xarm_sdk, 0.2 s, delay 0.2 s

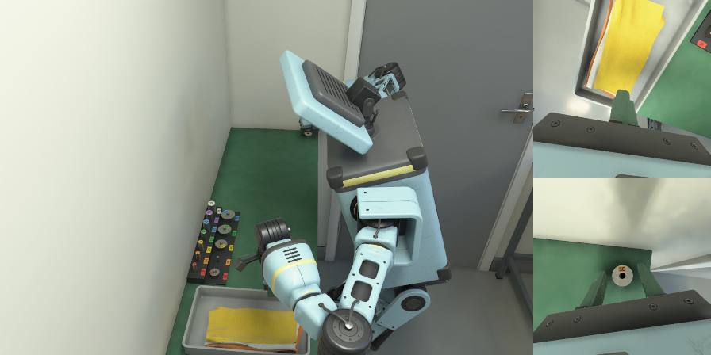R 216 -711 22, 18 -48 -86, -94 -33 -1, 53. L 304 309 152, 0 0 -100, 17 -99 0, 0. Base. Camera 244 1122 1148, 7 -79 -60, -100 -9 0
right.set_servo_cartesian([215.9, -710.7, 22.3, -179.3, -30.5, -71.0])
right.set_gripper_position(410)
left.set_servo_cartesian([304.3, 309.2, 152.4, 180.0, 0.0, 9.5])
left.set_gripper_position(0)
base.move(0.0, 0.0, 0.0)

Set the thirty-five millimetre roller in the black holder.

right.set_servo_cartesian([215.9, -709.9, 21.8, -179.3, -30.5, -70.9])
right.set_gripper_position(302)
left.set_servo_cartesian([304.2, 309.3, 152.4, 180.0, 0.0, 9.5])
base.move(-0.1, 0.2, 0.0)
